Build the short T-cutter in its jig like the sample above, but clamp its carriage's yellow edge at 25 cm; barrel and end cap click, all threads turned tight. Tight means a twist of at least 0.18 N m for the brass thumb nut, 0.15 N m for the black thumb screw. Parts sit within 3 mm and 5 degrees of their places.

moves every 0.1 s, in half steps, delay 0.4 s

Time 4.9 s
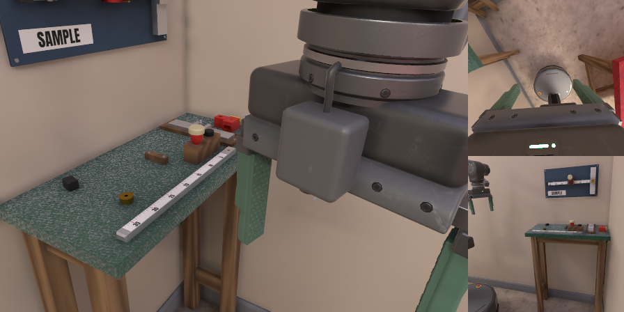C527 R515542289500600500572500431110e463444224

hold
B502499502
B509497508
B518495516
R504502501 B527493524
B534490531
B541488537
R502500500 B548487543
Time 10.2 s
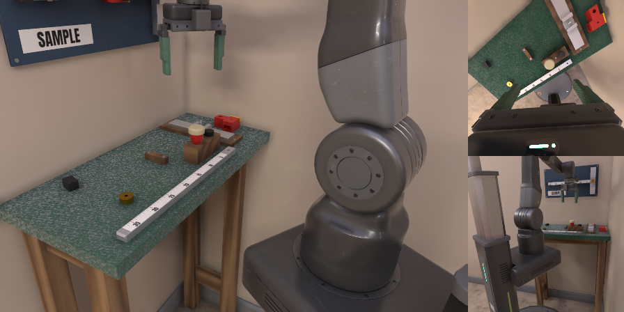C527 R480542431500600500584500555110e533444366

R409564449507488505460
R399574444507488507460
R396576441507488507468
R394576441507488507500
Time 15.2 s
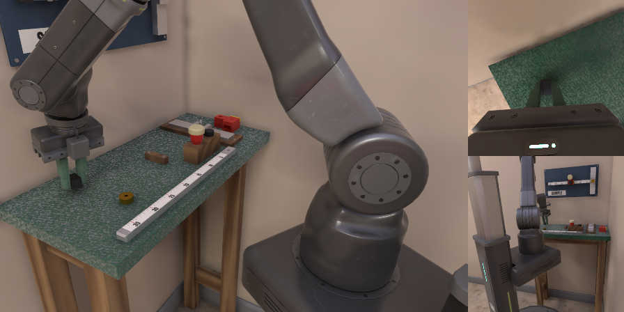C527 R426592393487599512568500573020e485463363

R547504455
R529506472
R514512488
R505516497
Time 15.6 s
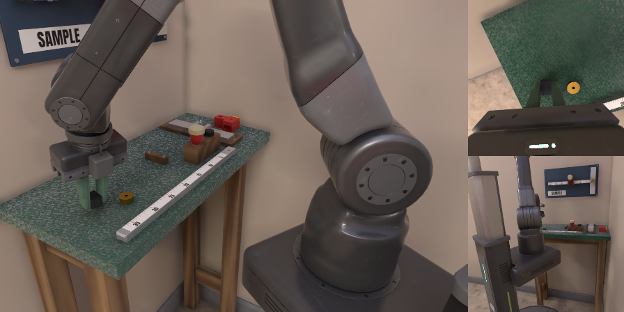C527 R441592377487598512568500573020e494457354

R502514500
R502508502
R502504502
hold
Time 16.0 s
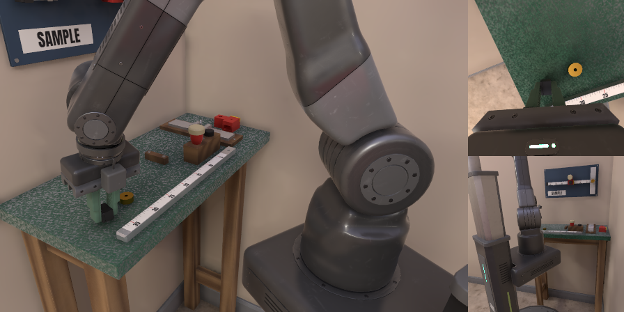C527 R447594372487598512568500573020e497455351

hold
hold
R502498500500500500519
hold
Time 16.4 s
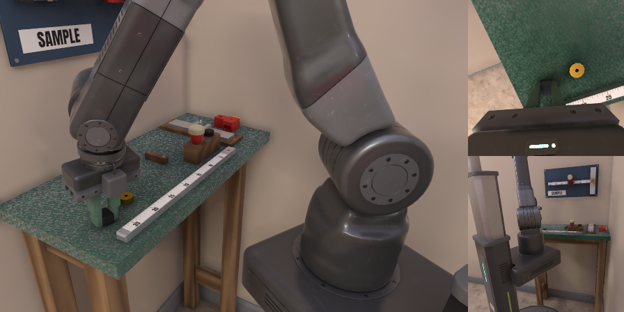C527 R447596372487599512568500573020e494457351

hold
hold
hold
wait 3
R502490500
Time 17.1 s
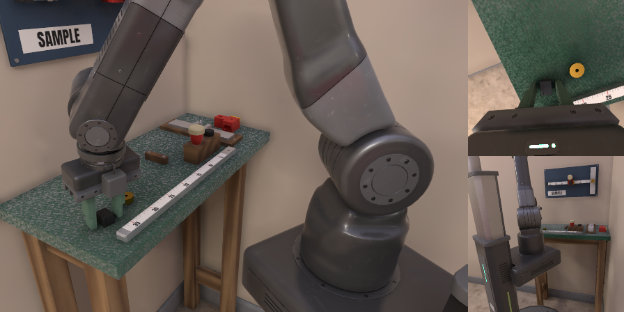C527 R447596372488599512568500573039e495457351

R502478500
R507464505500506500500
R516454513498514500500
R530454529496530497500
R548462546495550495500
R564478560493568495500
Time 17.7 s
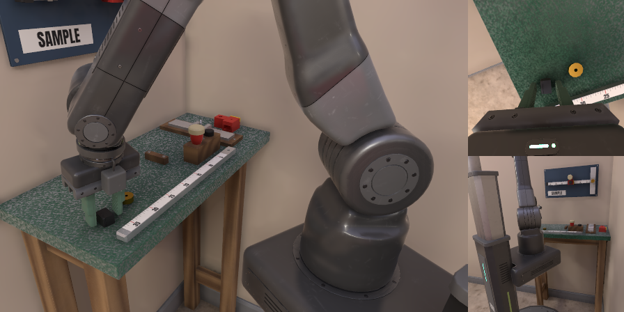C527 R447594372488599512568500573039e497456351

R576494572490582497500
R581504577488588496500
R581508575488588498500
R573510568490580500500
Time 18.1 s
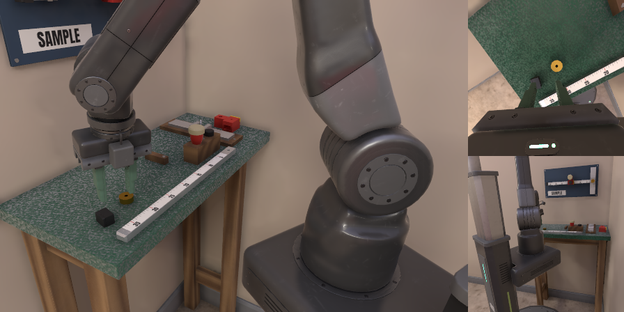C527 R453584378492599512584500555039e507450354

R560508556494568501500
R542504541496548501500
R527502524498528502500
R512500512500514500500
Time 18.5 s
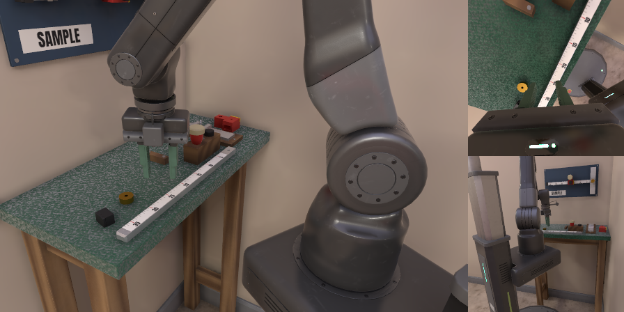C527 R470584394500600505600500493039e513449363

R504500503
hold
hold
hold
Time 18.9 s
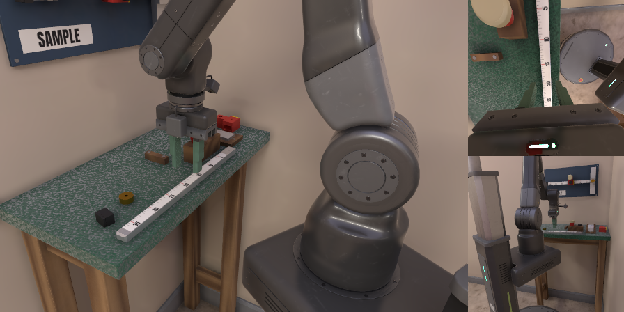C527 R480586403500600500590500455039e515449369

hold
R500506500
R500514500
R500522500498498500500
R502530500
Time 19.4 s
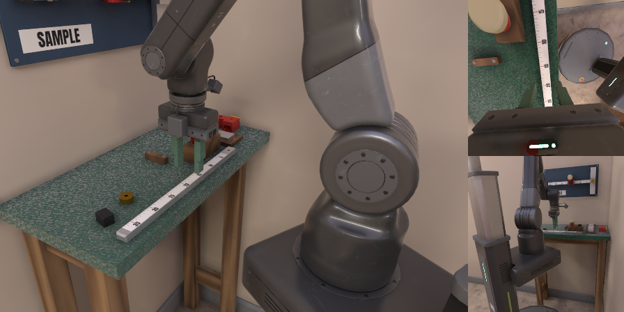C527 R480586404500600500589500454039e515449369

R502534500
R502532498
R500522498
R502512498
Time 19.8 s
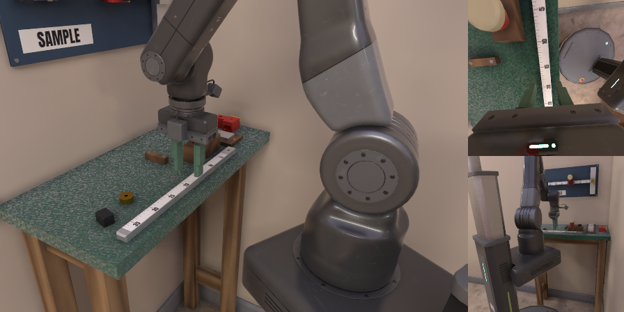C527 R480589404500600500589500454039e512450370

R502504500
hold
R502500500
R502500498500500500461
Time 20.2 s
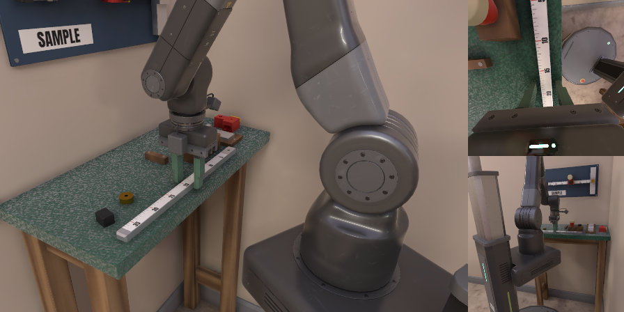C527 R480596404500600500589500454039e506453374

hold
hold
hold
hold
hold
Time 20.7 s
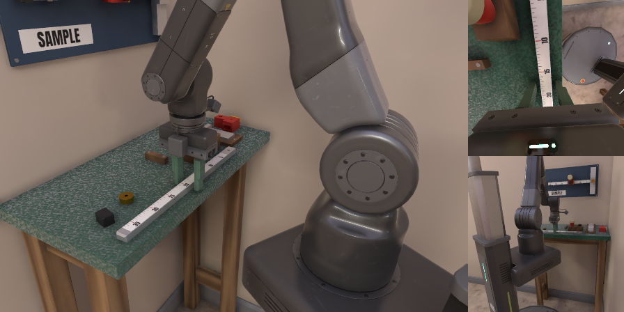C527 R480596404500600500589500454039e505454374

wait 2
R502490500
R502480500
R502466500
R500450500
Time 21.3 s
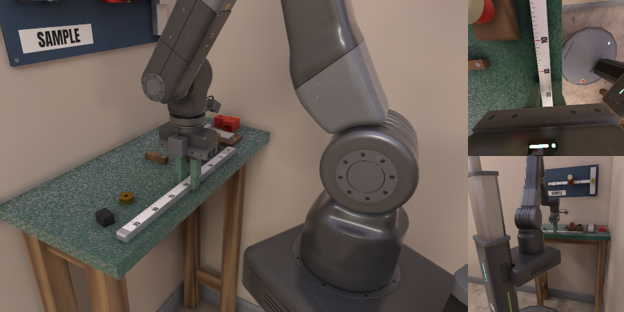C527 R480596404500600500589499454021e505454374

R500436500
R500428502
R494424511
R486424526
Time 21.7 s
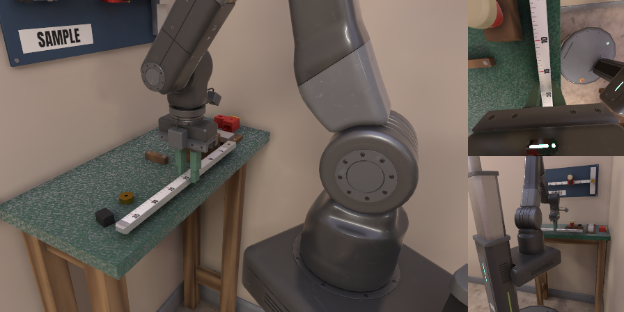C527 R480591404500600500589499454021e509452372

R473434544
R463450559
R454480574500502500500
R449508581
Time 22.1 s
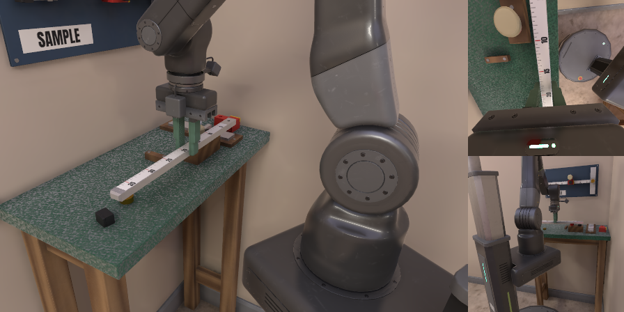C527 R479575406500600500589500454021e522446366

R450538577
R457558568
R467560554
R478552535
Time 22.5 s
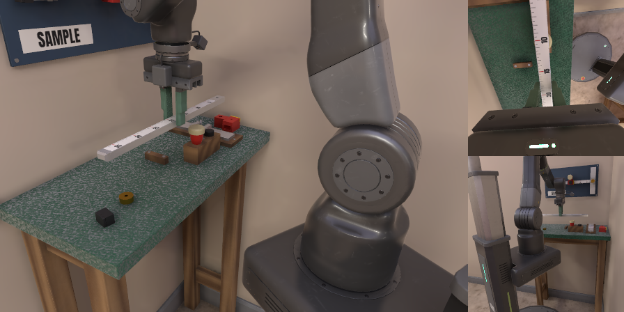C527 R470567420500600499589499454021e521447369

R491536517
R499520506
R500508500
hold
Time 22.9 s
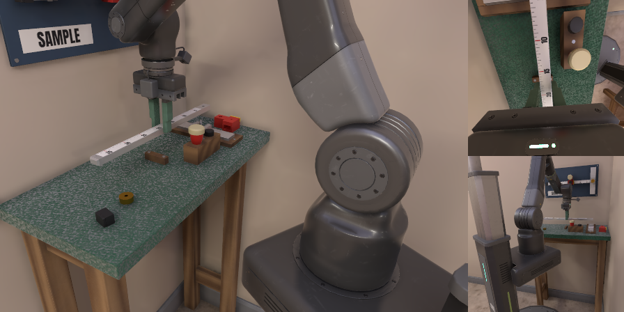C527 R461579434501600499589499454021e506456382

R502498498
hold
hold
hold
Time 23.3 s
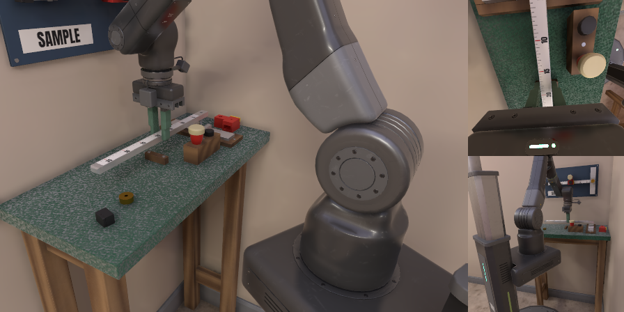C527 R460584435500600499589500454021e502459386

R502500498
R502504498
R500506498
R500508500
R502510500
R502514498
R502516498
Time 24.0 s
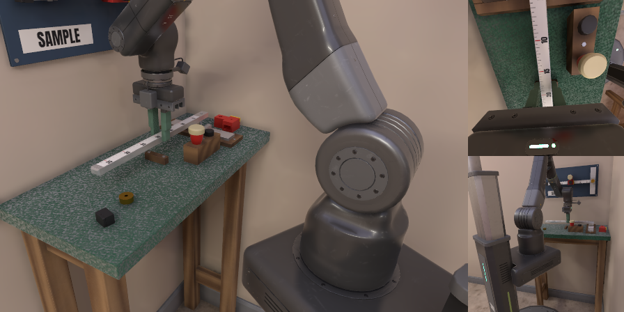C527 R460584435500600499589499454021e502459386

R502510498
hold
hold
hold
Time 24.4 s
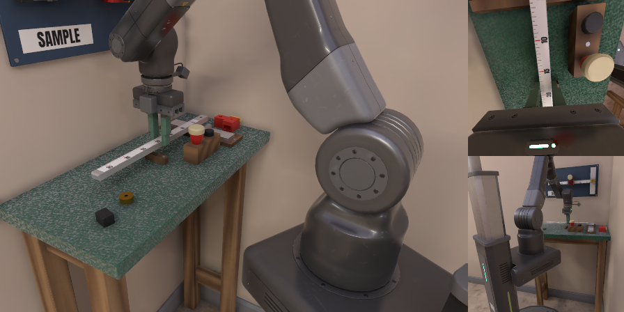C527 R460588435500600500589500454021e500460387

hold
R502504498
R502510498
R502512498
R504510501
R504506501
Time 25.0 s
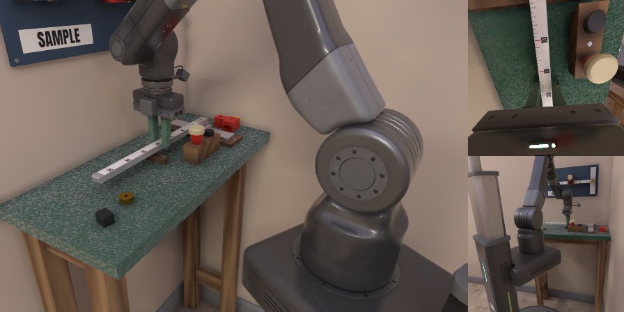C527 R460589435500600499589500454021e499461388

R502500498
hold
hold
R502498500500500500519
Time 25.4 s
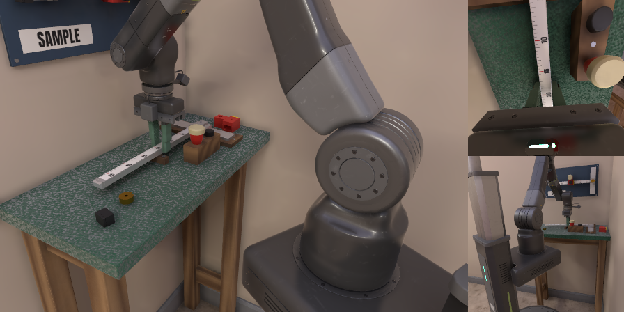C527 R460592436500600500589500454021e498462389

hold
hold
hold
hold
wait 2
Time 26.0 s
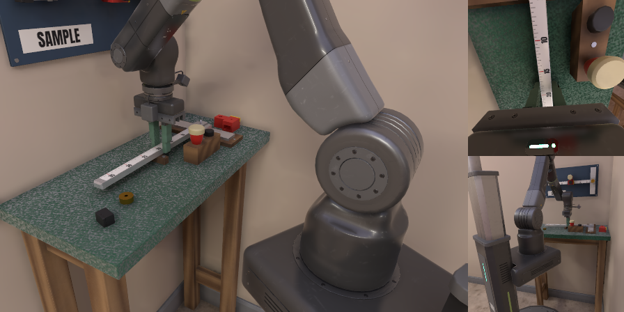C527 R460592435500600499589500454023e498462389

R502500498
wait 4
R500490498
R501480494
R499468480502498500500
R496460463500494500503
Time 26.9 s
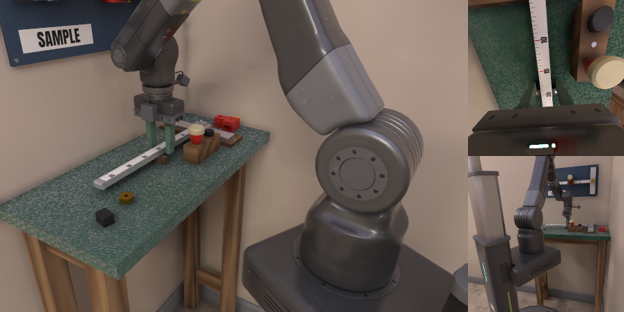C527 R460592435500600499589499454040e498462389

R493458440500492500500
R488464421500488500505
R486480407500486500500
R485498399500484500500
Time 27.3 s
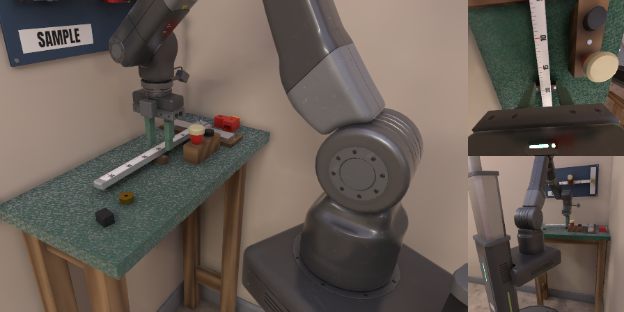C527 R460588434500600500589500455040e500460386

R484510396500484500500
R483516398500484502500
R487518411500486502500
R491514428498488500500
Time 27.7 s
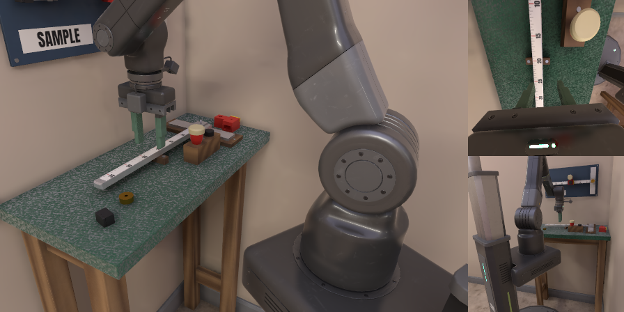C527 R457581417500600500593500462045e504454375

R493510450498492500500
R496506471
R500502486500498502500
hold
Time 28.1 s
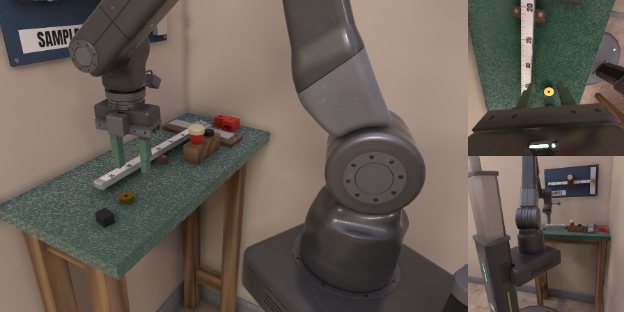C527 R453584395500600501596500474045e503453365

hold
hold
hold
R502504500
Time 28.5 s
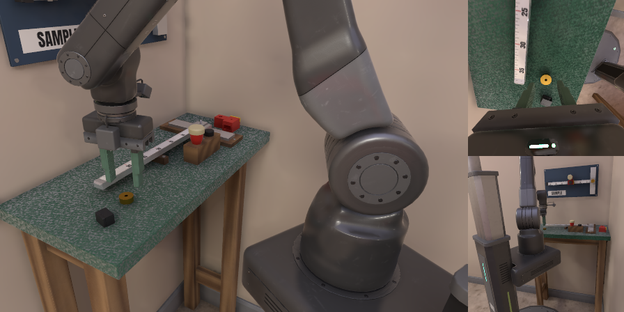C527 R452586387500600501597500478045e502453361

R500512500498500500500
R500524502
R502532502
R502534500
R502530500500498498500
